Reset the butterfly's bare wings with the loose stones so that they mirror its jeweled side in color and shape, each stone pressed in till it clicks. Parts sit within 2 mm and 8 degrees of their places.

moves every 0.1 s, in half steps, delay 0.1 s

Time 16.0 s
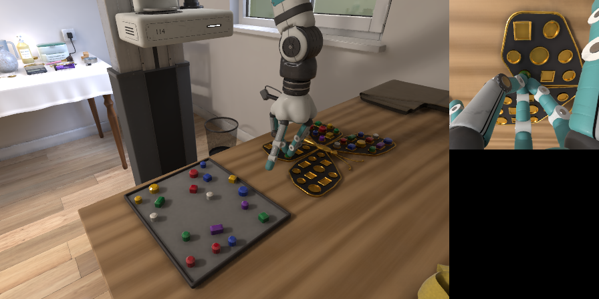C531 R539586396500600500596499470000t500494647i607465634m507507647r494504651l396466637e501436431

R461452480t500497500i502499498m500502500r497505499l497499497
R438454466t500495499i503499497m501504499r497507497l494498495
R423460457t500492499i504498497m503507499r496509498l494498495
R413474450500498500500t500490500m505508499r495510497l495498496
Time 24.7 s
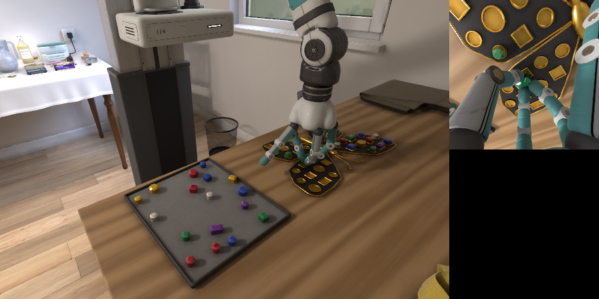C531 R548587386500600500561500421013t500485647i607466635m509512646r492512647l390464632e503442428

R498506499
R498504499
hold
hold
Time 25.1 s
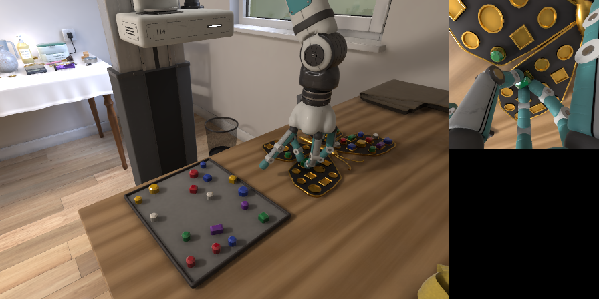C531 R548589386500600500561500421013t500485647i607466635m509512646r492512647l390464632e504444428

R497498501
hold
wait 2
Rt500501500i502499499m500499500r500499500
Rt500499500i501500500m500499500r500499500
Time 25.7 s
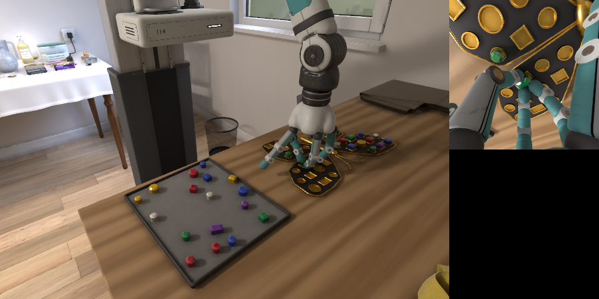C531 R548589386500600500561500421013t500485647i607466635m509512646r492512647l390464632e504444428

Rm500501500r500501500
Rm501501500r499501500
Rt500499500i499500501
Rm501502500r499502500
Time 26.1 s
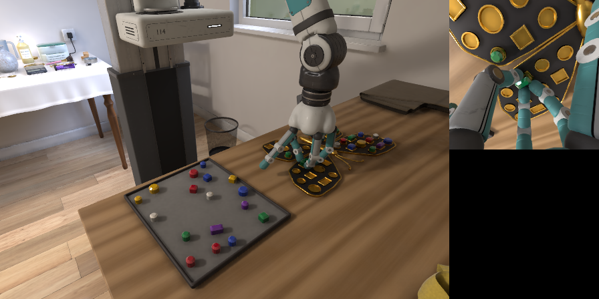C531 R548589386500600500561500421015t500484647i607466635m509512647r491513647l390464632e504444428

Rt500497500m502502500r498502500
Ri503499497m501502500r498502500l499500499
Ri504499496l498499498
Ri505498495m500501500
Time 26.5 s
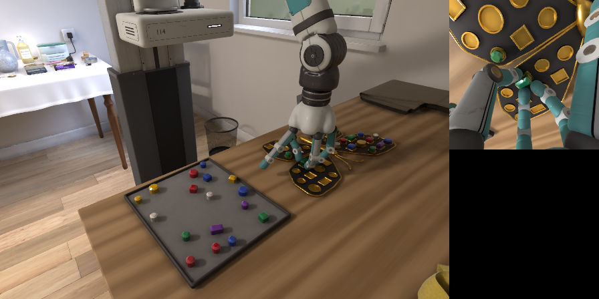C531 R548589386500600500561500421020t500482647i607465635m511514646r490514647l390464632e504444428

R497492501l497499497
R497480501i503499497
R497474501t500504500m498497500r503497500
R495476502t500506500m497496500r504495500
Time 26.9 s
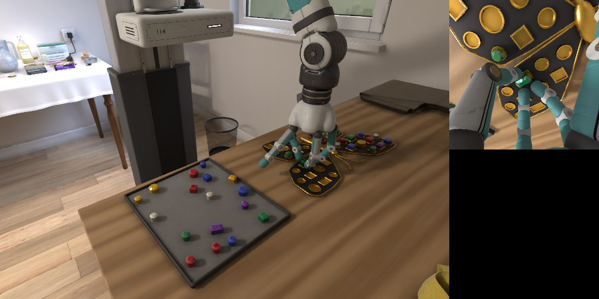C531 R548587386500600500561500421022t500481647i611464630m511515646r489515647l389464631e503442428

R494486504
Rt500506500m497496500r504495500
Rt500506500m497496500r504495500
R498500499t500506500m497496500r504495500
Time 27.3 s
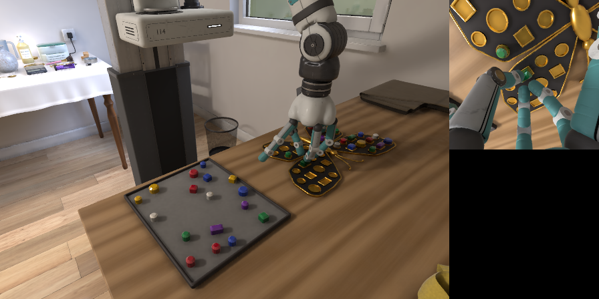C531 R547584387500600500561500421011t500487647i612463629m508511647r492511647l389464631e502440429

Rt500506499m496495499r505493501
R498500499t500505500m495495501
R498502499t500503500m494494502
R497506501t500508495i499500501m494494495r508491495l499499499
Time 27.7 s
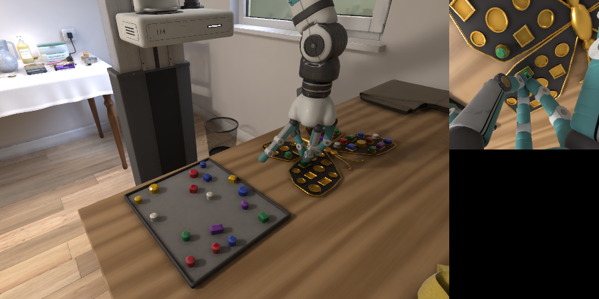C531 R547585387500600500561500421001t500494647i612463629m507507648r494506651l389464631e502440429

R497510501t500509494i495502504m493493493l504501503
R497516501t500506497i494502505m495497495r507494496l505501504
R497522503
R496526505i497501503m495497497l504502503
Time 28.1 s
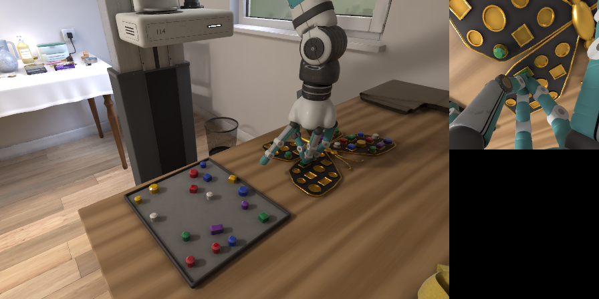C531 R548586386501600499561499421000t500495647i609465632m507506648r494505650l392465634e503441428

R496528505t500507496m494495496r508492495l503501502
Ri498501502l501501501
Ri499500501l499500499
hold
